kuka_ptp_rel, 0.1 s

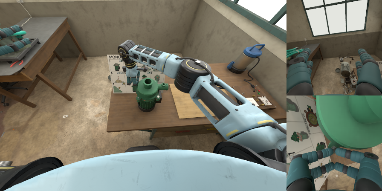R joints 81 -5 -87 47 -99 94 68, 529 18 192, -9 -9 -99, -96 28 6, 3, tips 19 -9 109, 19 10 109, -19 6 108, -19 -6 108. L joints -7 47 47 137 -128 60 -83, 477 426 527, 100 4 -7, 3 -99 -14, 112, tips 19 66 131, 19 -66 131, -19 -66 131, -19 66 131. Torso joints 769. Base. Camera 123 -3 675, 53 -4 -84, -8 -100 0

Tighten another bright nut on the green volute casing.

R: PTP_REL {A1 -0.01, A2 -0.45, A3 0.22, A4 -1.45, A5 -0.21, A6 0.04, A7 9.17}
R: GRIP(0.0)
R: SET_middle({middle_x 0.0, middle_y -1.7, middle_z -0.8})
